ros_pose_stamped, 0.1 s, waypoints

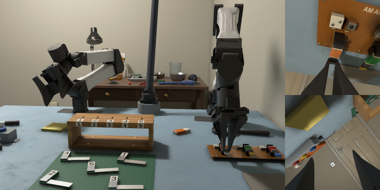R 275 -299 102, 92 8 -38, 11 89 44, 75. L 449 287 42, 45 6 -89, -14 99 0, 12. Camera 1156 206 322, -96 -20 -20, -20 98 0
right_pose: {position: {x: 0.2755, y: -0.2986, z: 0.1020}, orientation: {x: 0.171, y: 0.812, z: 0.159, w: 0.535}}
right_gripper: {position: 0.0750}
left_pose: {position: {x: 0.4495, y: 0.2874, z: 0.0416}, orientation: {x: -0.067, y: 0.971, z: 0.014, w: 0.231}}
left_gripper: {position: 0.0119}

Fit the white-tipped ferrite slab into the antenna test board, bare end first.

left_pose: {position: {x: 0.4484, y: 0.2875, z: 0.0418}, orientation: {x: -0.067, y: 0.972, z: 0.013, w: 0.226}}
left_gripper: {position: 0.0279}
